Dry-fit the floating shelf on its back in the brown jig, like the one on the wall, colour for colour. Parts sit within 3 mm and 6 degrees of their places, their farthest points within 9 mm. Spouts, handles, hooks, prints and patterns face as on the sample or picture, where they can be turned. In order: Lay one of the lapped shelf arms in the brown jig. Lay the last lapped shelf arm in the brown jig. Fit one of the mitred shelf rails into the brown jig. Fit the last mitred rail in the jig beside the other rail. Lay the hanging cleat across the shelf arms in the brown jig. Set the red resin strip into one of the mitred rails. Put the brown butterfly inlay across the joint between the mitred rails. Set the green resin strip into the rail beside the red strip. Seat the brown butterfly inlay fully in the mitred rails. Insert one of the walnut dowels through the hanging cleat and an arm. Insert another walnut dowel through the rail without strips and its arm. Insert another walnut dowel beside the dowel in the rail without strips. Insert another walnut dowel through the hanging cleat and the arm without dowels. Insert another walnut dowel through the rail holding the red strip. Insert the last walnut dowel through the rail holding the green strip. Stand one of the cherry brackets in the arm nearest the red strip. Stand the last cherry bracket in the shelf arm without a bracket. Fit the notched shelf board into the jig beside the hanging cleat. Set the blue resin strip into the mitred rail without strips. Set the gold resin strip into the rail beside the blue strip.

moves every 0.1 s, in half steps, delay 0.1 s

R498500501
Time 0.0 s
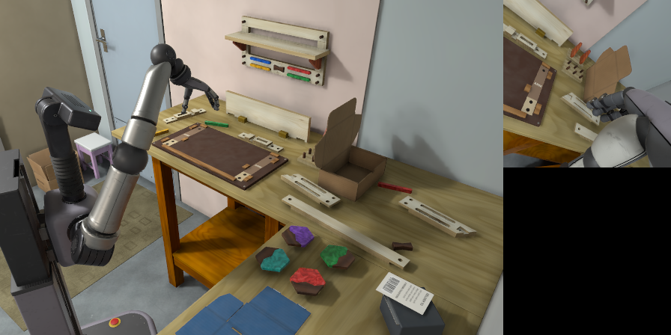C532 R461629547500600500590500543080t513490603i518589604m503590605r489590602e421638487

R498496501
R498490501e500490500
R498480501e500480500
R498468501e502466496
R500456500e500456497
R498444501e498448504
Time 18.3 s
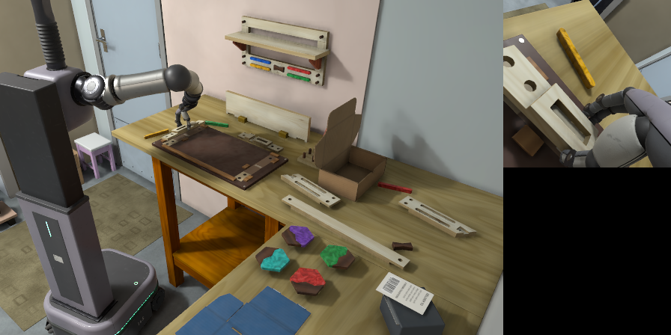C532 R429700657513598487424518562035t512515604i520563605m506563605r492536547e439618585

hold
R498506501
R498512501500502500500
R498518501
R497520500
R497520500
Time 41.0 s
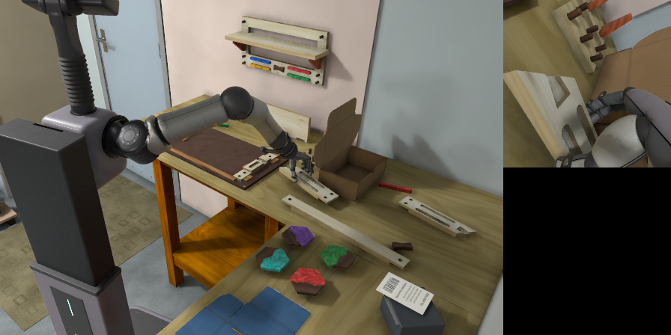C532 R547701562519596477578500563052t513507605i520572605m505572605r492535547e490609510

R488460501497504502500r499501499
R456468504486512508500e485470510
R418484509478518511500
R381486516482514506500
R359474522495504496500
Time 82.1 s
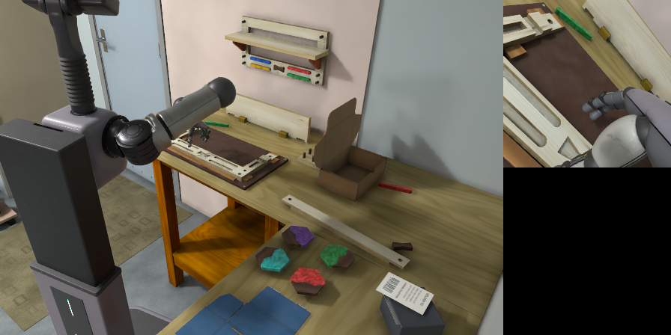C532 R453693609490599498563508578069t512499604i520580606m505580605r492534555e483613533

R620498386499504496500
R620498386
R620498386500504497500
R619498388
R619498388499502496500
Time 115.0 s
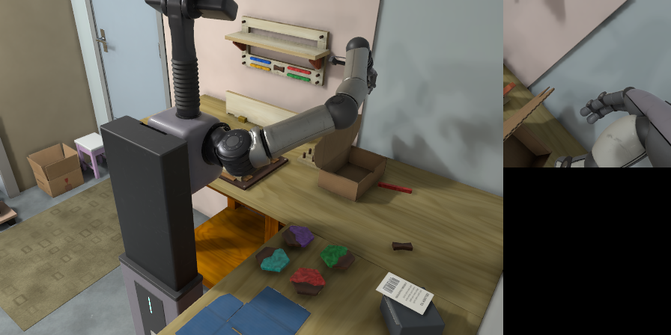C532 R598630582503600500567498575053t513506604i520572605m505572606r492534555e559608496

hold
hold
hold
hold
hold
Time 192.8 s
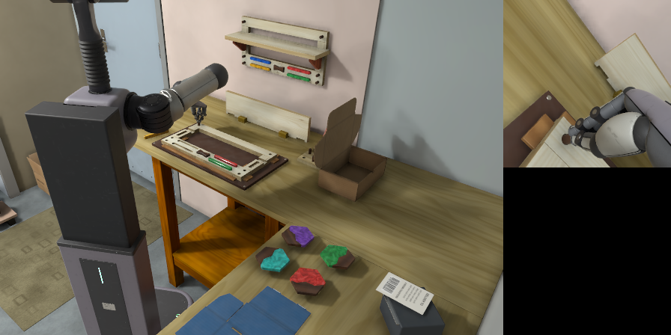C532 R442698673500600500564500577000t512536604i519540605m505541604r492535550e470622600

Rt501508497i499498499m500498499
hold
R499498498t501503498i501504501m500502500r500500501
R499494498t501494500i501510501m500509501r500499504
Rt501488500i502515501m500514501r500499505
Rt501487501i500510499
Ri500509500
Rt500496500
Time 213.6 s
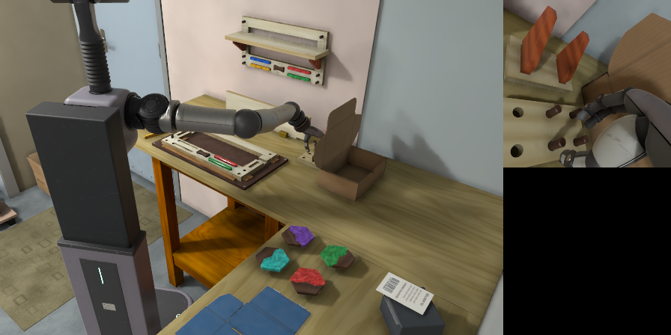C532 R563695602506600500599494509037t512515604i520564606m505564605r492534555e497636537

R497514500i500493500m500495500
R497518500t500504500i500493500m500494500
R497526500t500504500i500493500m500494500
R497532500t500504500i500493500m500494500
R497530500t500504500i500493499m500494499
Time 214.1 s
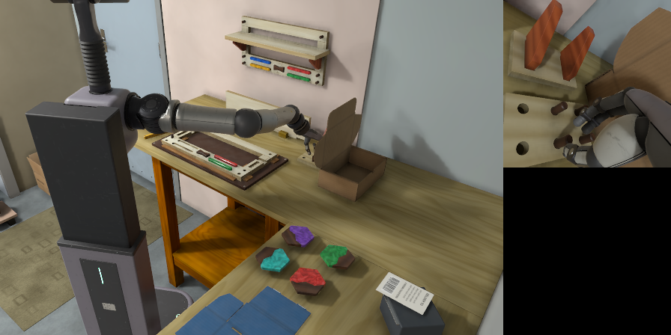C532 R563698602506600500599494509019t512522604i520553606m505555606r492534555e497636537

R497524500t500504500i500493500m500494500
R497514500t500504500i500494500m500495500
Rt500505500i499494500m500495500
Rt500505500m500495500
Rt500502500m500498500
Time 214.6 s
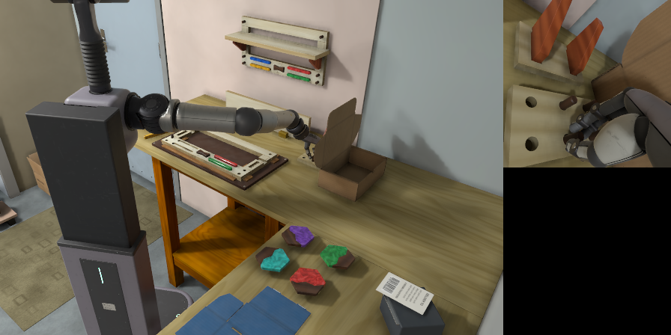C532 R563703602506600500599494509006t512527605i520544606m505548606r492534555e497636539

Rt501505498i499496498m500498498
Rt501509497i499495498m499496497r500500498
Rt501512496i499494498m499495497
Rr500500498
Ri498494498m500494498r500500498
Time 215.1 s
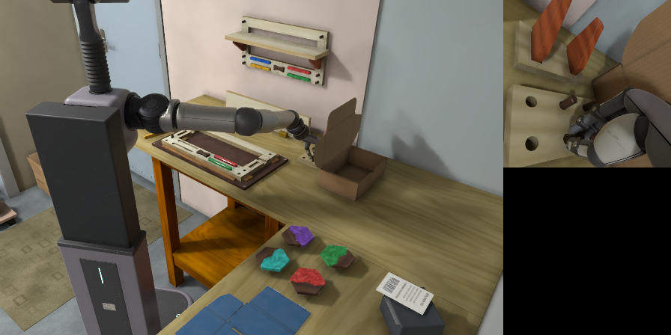C532 R563703601506600500599494509003t513529604i520542606m505547605r492534553e497636539

Rt501511497r500500498
R497494500m500493497r500500498
R497478500
R496456501r500500498
R483436504500498500500
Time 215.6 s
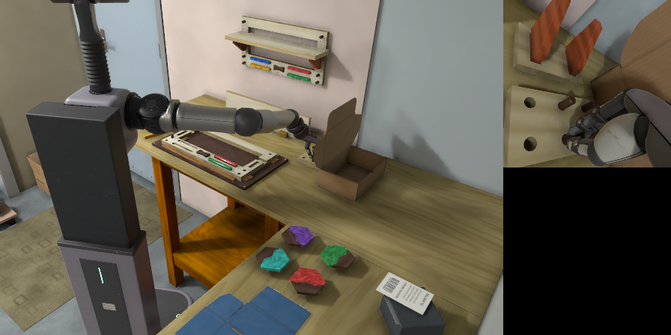C532 R563700601506600500599494509002t512529604i520541605m505547605r492534551e497636538

R463426509500494500500
R423440516500490500500r500501498
R385458525500484500500
R356478531500480500500
R339488536500476500500
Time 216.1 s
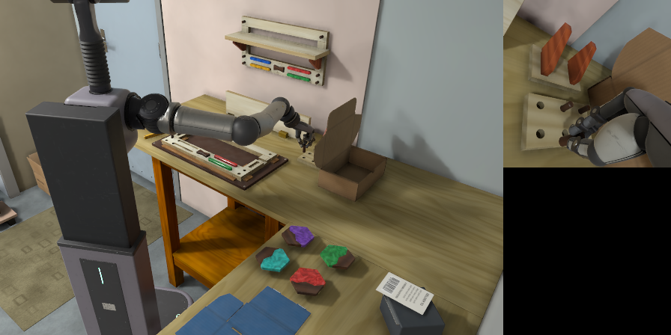C532 R548690605506600501598494517002t512529604i520541605m505547605r492535548e495641530

R333494538500476500500t501511496i499496498r500501499
R330496537500474500500
R330498537500474500500
R330500537498474501500
R329500538500474503500
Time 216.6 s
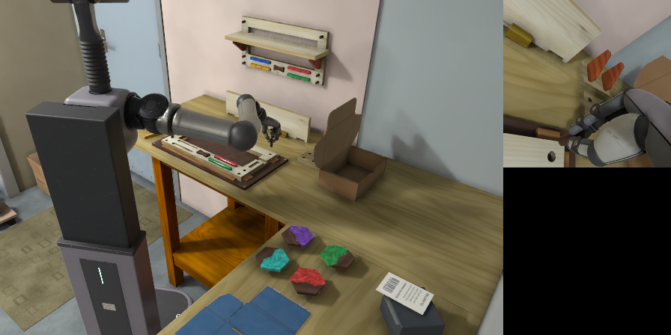C532 R515689613507600502594493533002t513530604i520542605m505547605r492536547e495642528

R329500538500476503500
R330500537500476503500
R330500537500476500500
R332500536500474500500
R332500536500474500500
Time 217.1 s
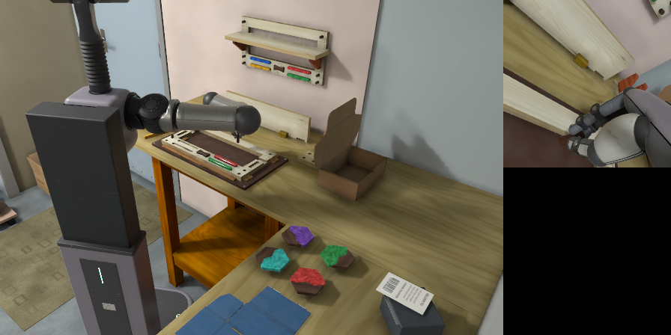C532 R482689621506600503587493549002t513530604i520542605m505547605r492536547e497632544

R331500534498474501500
R331500534498474501500
R330500537498474501500e437448663
R330500537500474503500e420462657
R329500536500476503500t500510497i499496499m500492496e406476650
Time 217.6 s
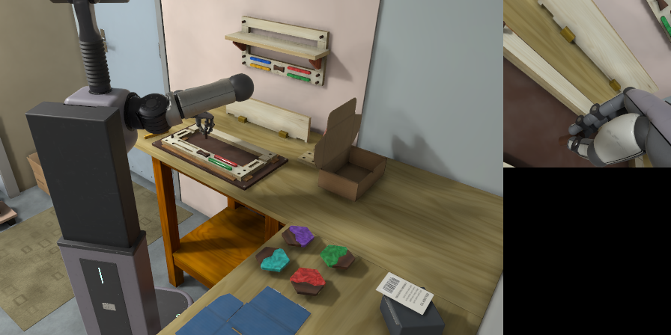C532 R452689628505600504578494562002t513530604i520542605m505547605r492536547e492620570

R329500536501476502500e391482641
R335502534501476502500e389494623
R346504531500476500500e388502604
R379514522500482500500
R413522515500486500500
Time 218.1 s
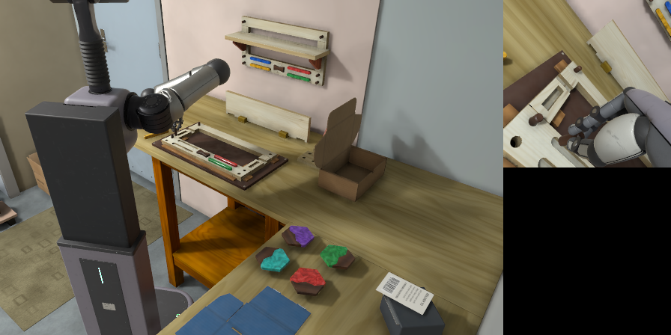C532 R418690636505600504566494575002t512529604i520541605m506547605r492536547e468617601

R450522509
hold
hold
Rt500511496i499498499
hold
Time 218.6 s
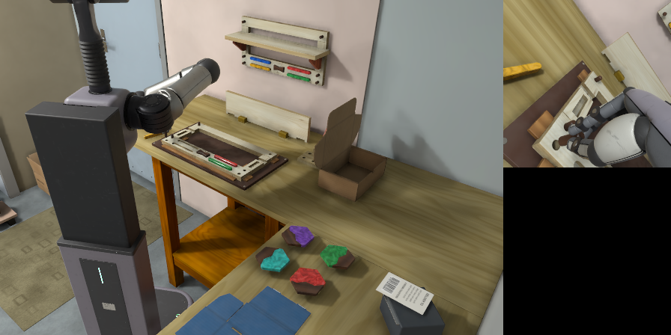C532 R412693637504600505564494577002t512529604i520541605m506547605r492536547e462619605

hold
hold
Rt502512496i500501500
R500498497
hold
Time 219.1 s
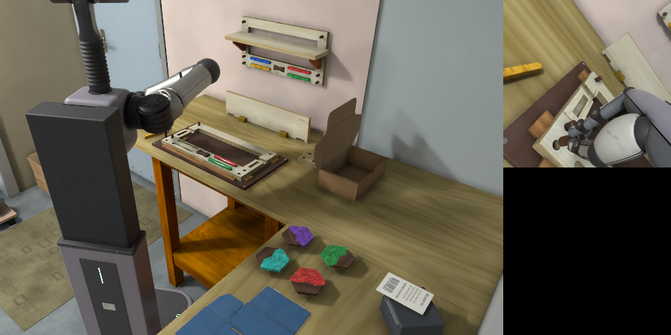C532 R412693637504600505564494577001t511529604i519539604m506547605r492536547e462619605

hold
R499500498
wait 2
R498506501493500500500
R498514504486500498500
R498518504486500498500
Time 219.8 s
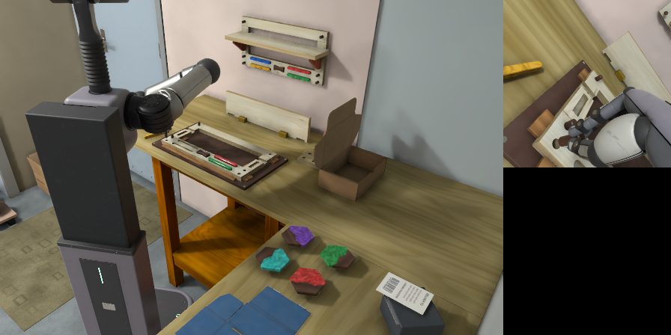C532 R412694637504600502564496577001t511529604i519539605m506547605r492536547e462619605

R498516504
R498514501
R499512498
R499512498
R499512498
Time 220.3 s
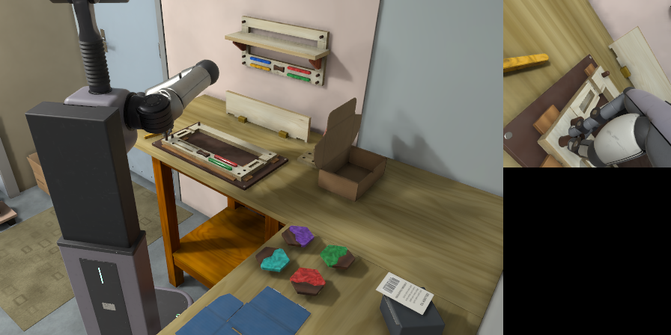C532 R412697638505600498564498577001t512529604i520539605m506547605r492536547e461620606

hold
hold
hold
R498514497t503514495m498489494
R497522495t504519493i499499500m498487493
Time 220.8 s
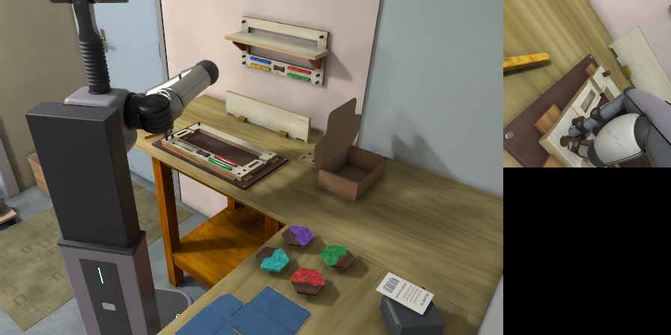C532 R412698638505600498564498577001t512529604i519539605m506547605r492536547e461621606

R497528495t504520492i499498499
R498530497
R499530498t502516493i499495498
R500530500t500514494i497491496m502489494e496524505
R500524500t500514494m502492496
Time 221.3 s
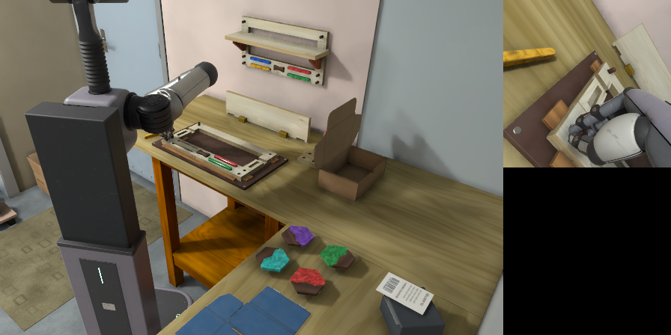C532 R412702637505600498564498577000t516534602i520541605m502545604r492536547e460623607

R500516500
R500510503
R501504504
hold
hold
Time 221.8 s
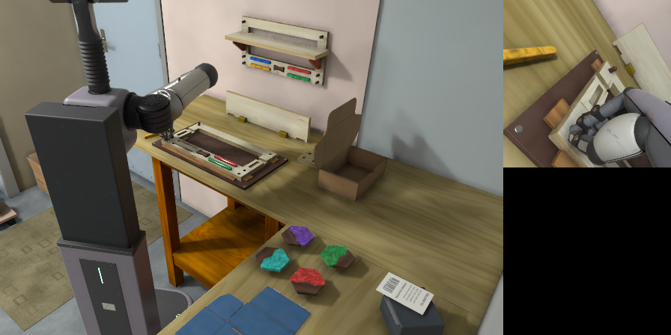C532 R412702637505600498564498577000t516535602i519543606m503546604r492536547e460624607

R501504502
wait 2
R500500503t499513495m502491496
R500496503t498507498i499495498m502495498r500499502
R501482502t497495501i501508501m502504500r500498505
R501468502502500503500t497487502i501513500m501510500r500498507
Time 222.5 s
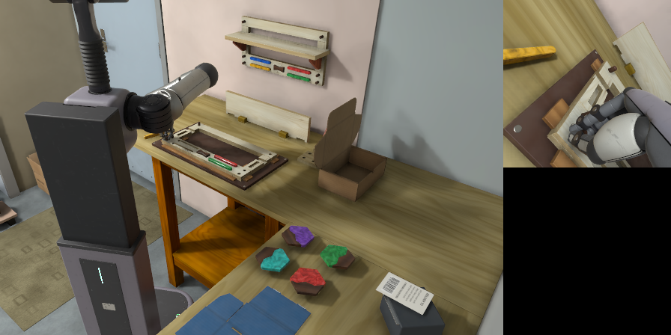C532 R412701637505600498564499577000t516534603i520544606m504548605r492535549e460623606

R502464499503500508500t497486502i500512499m501511500r500499505
R500470493504500512500t498488501i500512499m501509500r500500504
Rt499495500i500506499m501504500
Ri500503500m501500500
Rt500501500m500499500
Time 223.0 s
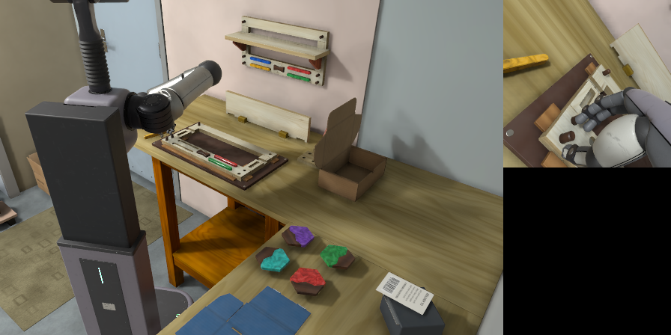C532 R412696636500600499564500577026t513520604i520558605m505559605r492534555e464620604

R497498500
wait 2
Rt500505500i500496500m500495500
R499498498
Rt500505500i500496500m500495500
Rt500505500i500496500m500495500
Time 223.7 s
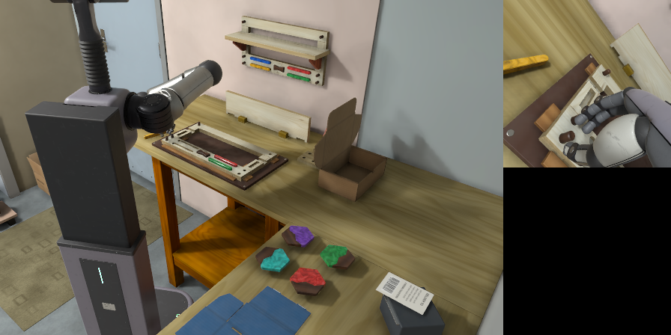C532 R412696636500600499564501577017t513524605i520555605m505554605r492534555e464620604

Rt500504500i500496500m500495500
Rt500504500i500496500m500495500
Rt500505500i500496500m500495500
Rt500505500i500496500m500495500
Rt500505500i500495500m500495500
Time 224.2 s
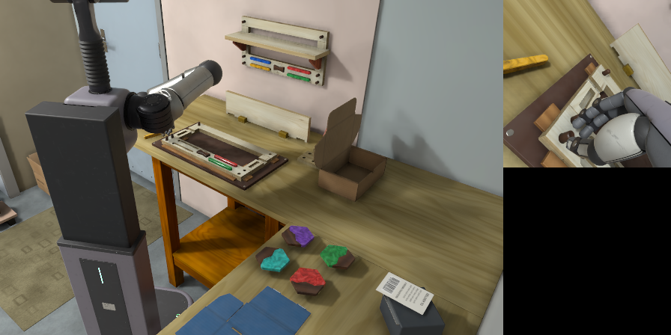C532 R412696636500600499564501577005t513531605i520549605m505547605r492534555e464620604

Rt500505500i500495500m500495500
Ri500495500
R498500501t500502499i499499500m500499499
R500500503502500499500t500508498i499497499m500496498r500500499
Rt501513496i498495498m499494497r500500497
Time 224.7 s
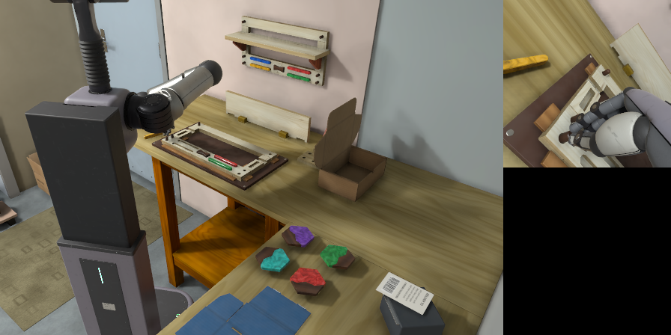C532 R412696637500600499564501577000t513535605i520544605m505543605r492534555e464620604

R501502502t501512496
R500504500t500503498i500498499m500498499
R499508498t500502499r500500498
R499512498t500503499
R499516498r500501498
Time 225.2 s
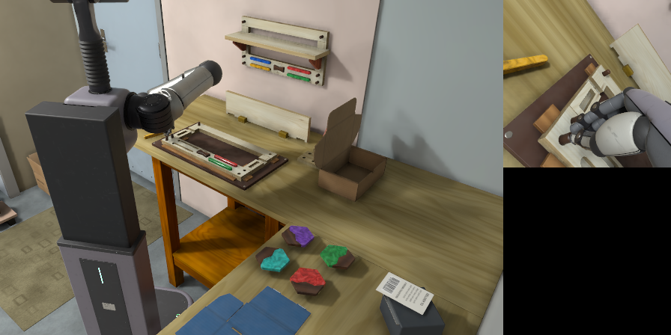C532 R413697637500600500564500577000t513536604i520544605m505542605r492534552e464621604

R497520500
R497524500t500507498i499497500m500497499
R499530498t501512495i498495498m499495498e496524505
R499534498t501515494i498493498m499495498r500500498
Rt501514494i499494497
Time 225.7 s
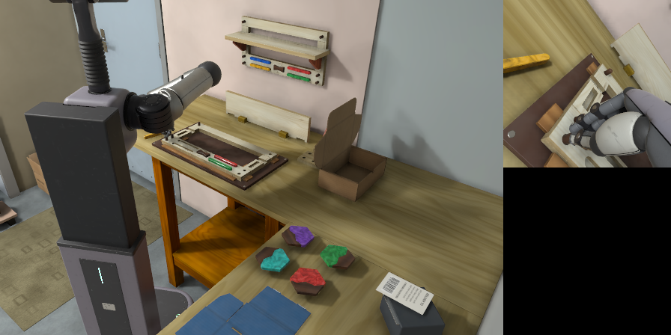C532 R412698637500600501564499577000t513536605i520543605m505540604r492535550e463621604

R503528500t501514494i499494497m500495498
R504518502t501512495r500501498
R503510505
R503502505
R502500503
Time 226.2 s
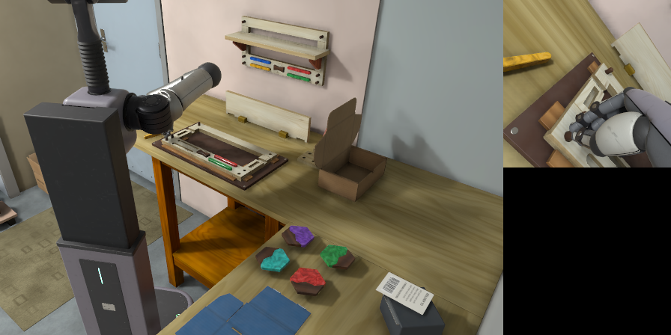C532 R412699636500600501564499577000t514540603i521544605m505539603r492536547e464622604

R502500503
Rm499496498
hold
hold
R500498500t500510496i498495498m500498499
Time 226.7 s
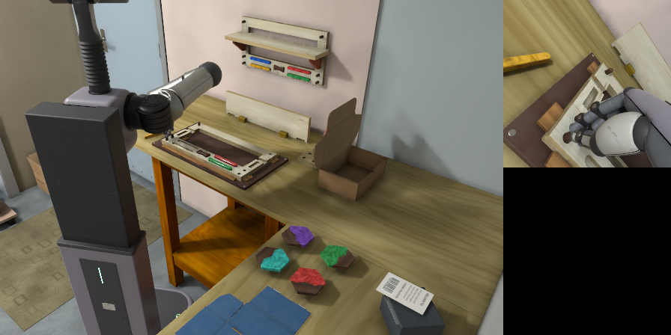C532 R412698637500600500564500577000t514539604i521543605m505538603r492536547e464622604

R500494500t500499499i499502500m501506501r500499503
Rt499488501i500510501m501515502r500499504
Rt499484501i500512500m500515501r500497506
Rm500513501r500498506
Rm500506500r500499504
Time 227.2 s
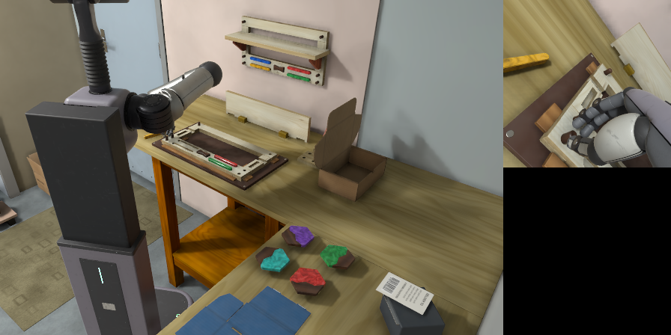C532 R413698637500600500564500577012t513528604i520553605m505552605r492534552e464621604

hold
hold
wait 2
R498508497
R497516495
R497520495
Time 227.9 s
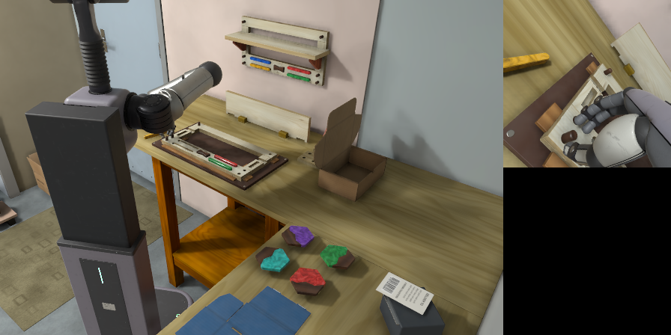C532 R413698637500600500564500577021t513523605i520556605m505556605r492533555e464621604

R498518497
hold
hold
hold
hold
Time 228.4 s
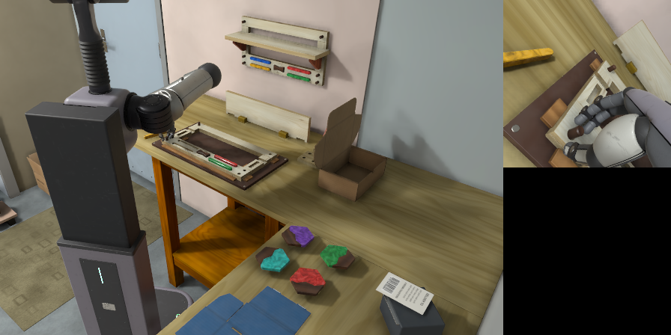C532 R412701636500600500564500577020t513523605i520556605m505556605r492533555e463623605

Rm500501501
hold
Rt500505500i500496500m500497501
R498502501i500495500m500495500
Rt500505500m500495500
Rt500505500i499495500m500494500
R497498500t500505500i499495500m500495500
Rt500505500i500498500m500494500
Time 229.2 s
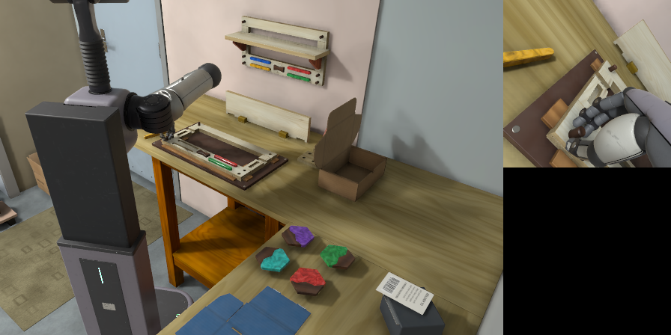C532 R412701637500600500564500577008t513529605i520551606m505549606r492533555e463623605

Ri500501500m500500499
Rt500504498i500497499m500497498
Rt501508497i499494498m500496497r500501498
Rm500495498r500500497
Rm500495498
Rr500500498
